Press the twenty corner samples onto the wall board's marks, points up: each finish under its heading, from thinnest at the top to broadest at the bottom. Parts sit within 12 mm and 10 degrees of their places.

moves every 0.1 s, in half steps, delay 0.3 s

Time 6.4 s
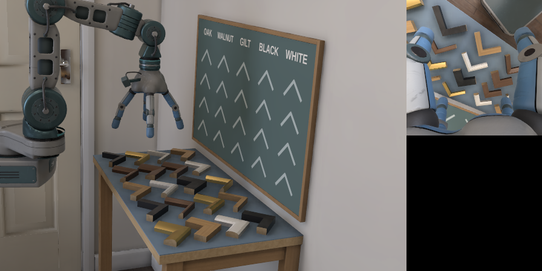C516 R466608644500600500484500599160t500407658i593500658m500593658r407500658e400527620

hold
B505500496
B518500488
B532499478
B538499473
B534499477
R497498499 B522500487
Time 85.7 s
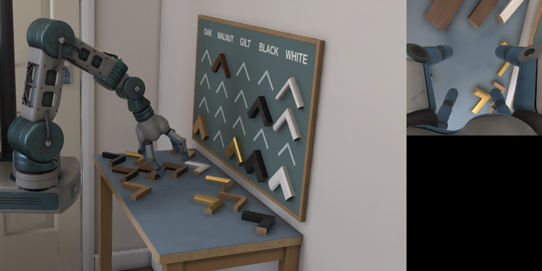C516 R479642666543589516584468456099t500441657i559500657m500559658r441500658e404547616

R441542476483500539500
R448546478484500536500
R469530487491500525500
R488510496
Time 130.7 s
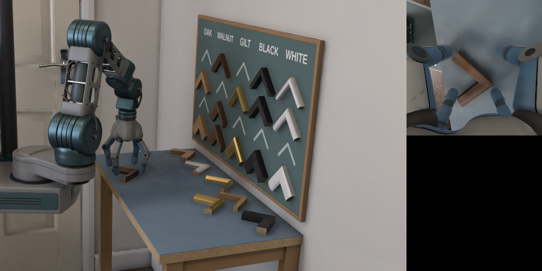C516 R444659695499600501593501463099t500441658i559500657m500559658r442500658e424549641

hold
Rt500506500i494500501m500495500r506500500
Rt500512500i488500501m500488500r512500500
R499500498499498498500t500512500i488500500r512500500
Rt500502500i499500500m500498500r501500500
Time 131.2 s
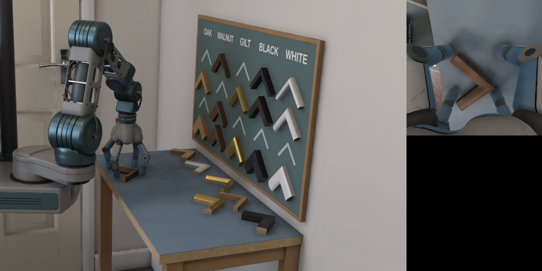C516 R444660695499600501593501463099t500441658i559500657m500559658r442500658e425549642

R500500500500500500500t500502499i497500499m500494499r503500499
R500498500t500506498i492500498m500486497r508500498
R500486500t500510498i486500497m500482496r514500497
R503472501501500497500m500484497
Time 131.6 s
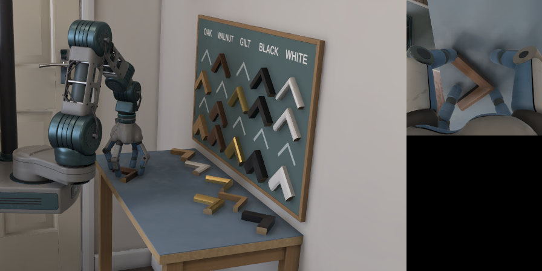C516 R444660694500600501593501464086t500449658i549500658m500554658r452500658e425549642

R521458509505500485500t500514498i490500498m500481497r510500498
R542452518510500472500
R555450523514500464500
R559450524516502464500t500512498i499500500r501500500
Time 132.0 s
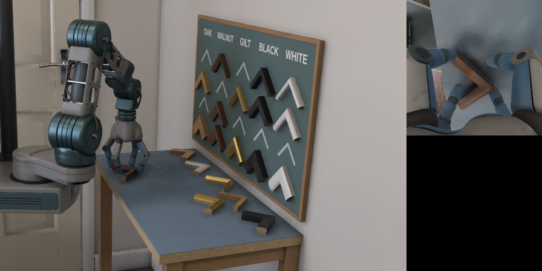C516 R444656695501600501593500464085t500448657i538500655m500552657r463500655e423548638

R562452525515502462500
R562454525515500462500e487500490
R562454525515500462500
R561452523517502461500
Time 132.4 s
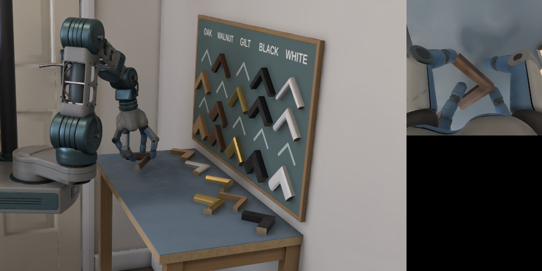C516 R456646699525596511591481462084t500450657i533500654m500553658r467500654e420547633

R562452525517502461500
R562452525517500461500
R561450523515500462500
R559448524515500462500
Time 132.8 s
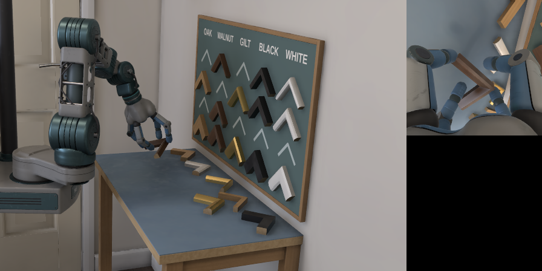C516 R468637704546586520584464459084t500450657i534500654m500553658r467500654e419547633

R555446523517500461500
R554444521517502461500
R554444521517502461500
R554444521515502462500
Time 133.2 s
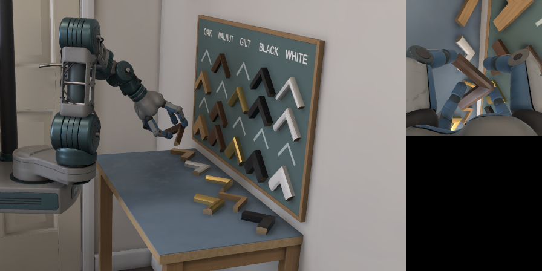C516 R483625710569566529570447453084t500450657i534500654m500553658r467500654e419547635

R551442518515500462500
R548442517517500461500
R546442518517500461500
R544444519517500461500
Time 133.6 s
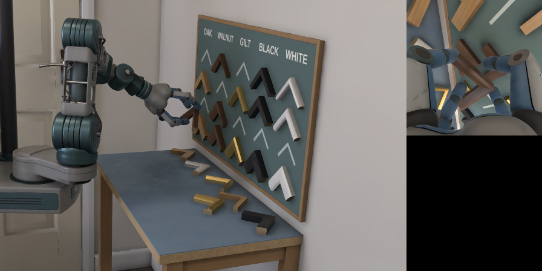C516 R493614714583545533556437447084t500450657i534500654m500553658r467500654e420548640

R543446517517502461500
R541452516514500464500
R526470511507500475500
hold
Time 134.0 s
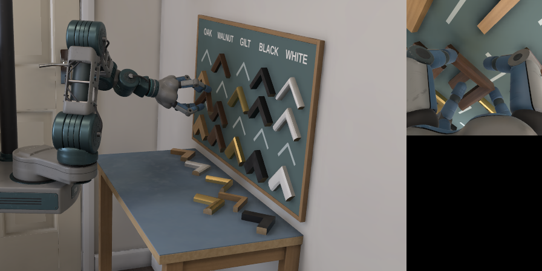C516 R503601717591518537538430439084t500450657i534500654m500553658r467500654e422550648

hold
hold
hold
R516498507502502499500
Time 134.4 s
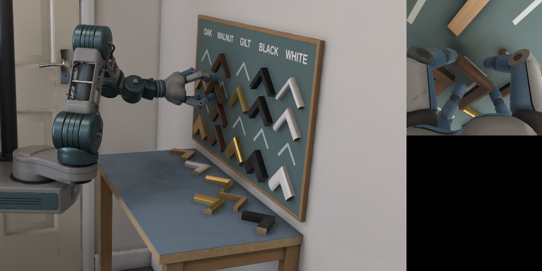C516 R509594719593500537526429435084t500450657i534500654m500553658r467500654e424553655

R529498512
R532500515
R523498510
R512498504
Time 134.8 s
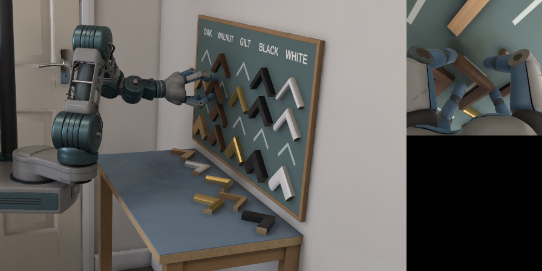C516 R510594720593499536525429434084t500450657i534500654m500553658r467500654e424553656

hold
hold
Rt500509499m500485498
R504500500t500503500m500495500
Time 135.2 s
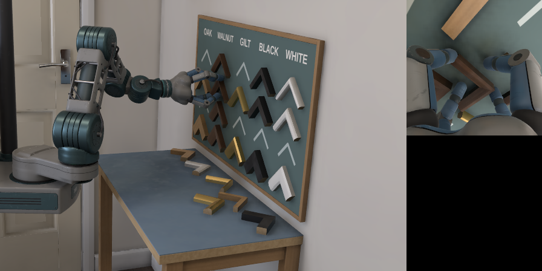C516 R514594722593499536525429434084t500450657i534500654m500553658r467500654e427554658

Rt500499500i501500500m500501500r499500500
R502500499t500497500i503500500m500503500r497500500
R484500493500502500500t500494500i506500500m500505499r494500500
R467504481499502503500t500488500i521500502m500511499r479500502
R460518460495502515500t500491500i521500502m500507499r479500502
R470536437490502528500t500498500i517500502m500501500r482500502
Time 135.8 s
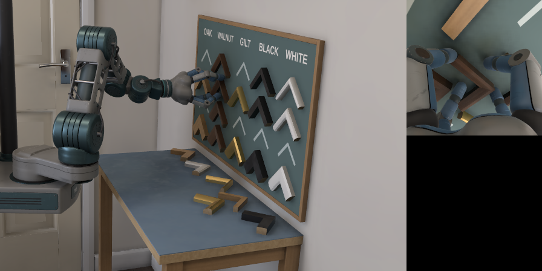C516 R514594722593499536525429434089t500447657i535500655m500556658r465500654e426554657

R485550424486502536500i509500501m500496500
R498556421485500538500r495500501
R511558420486500540500
R517556418486502540500
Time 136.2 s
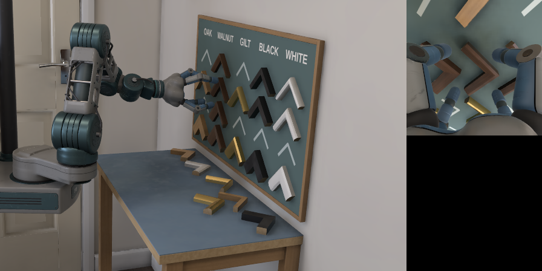C516 R507599712593513535533430437104t500439657i556500657m500562657r445500657e422549644

R519554419485502538500i501500500
R519554419485500538500
R521552418486500540500
R520550416486500540500
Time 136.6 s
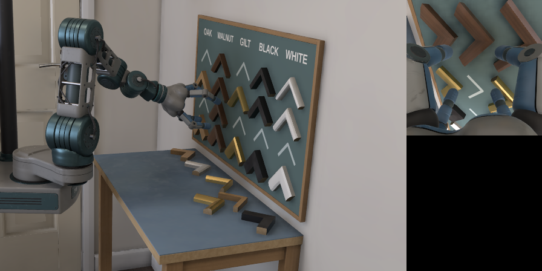C516 R509610697587538532549435443099t500441657i558500657m500559657r441500657e420547631

R518550417485500538500
R518550415487500538500
R518548415487502538500
R516548416487502538500
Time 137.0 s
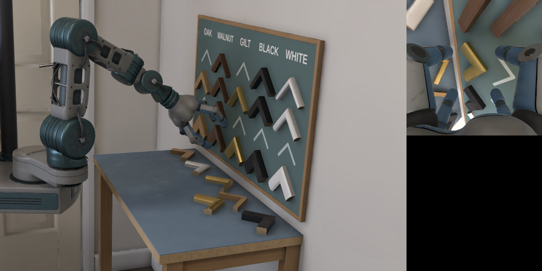C516 R513624678571566525567446449099t500441657i558500657m500559657r441500657e418546622

R514546417485500538500
R513544415485500538500
R513542415487502538500
R512542418487502538500
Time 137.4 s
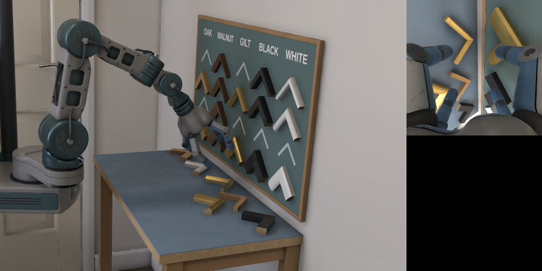C516 R515633662554582519578459453099t500441657i559500657m500559657r441500657e422547622

R509542421484502536500
R506542424484502536500e572534497
R503544432484502536500
R500544440486502536500
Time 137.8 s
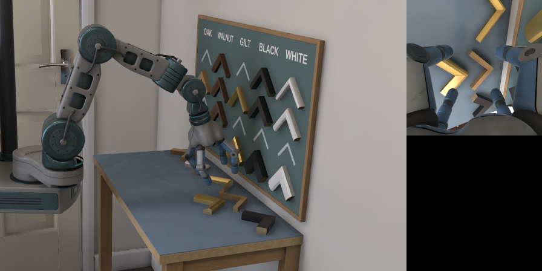C516 R517644642526596509588480456099t500441657i559500657m500559657r441500657e438552622

R499530466492500523500
hold
hold
hold
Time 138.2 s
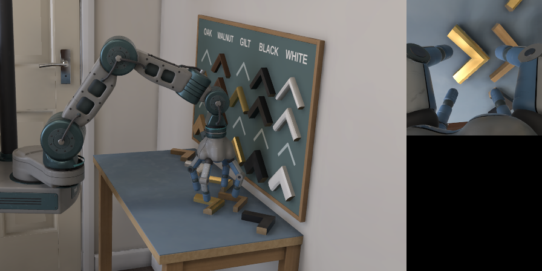C516 R517653628500600499590499456099t500441657i559500657m500559657r441500657e451559622

hold
hold
R500514500498502501500
R500528500
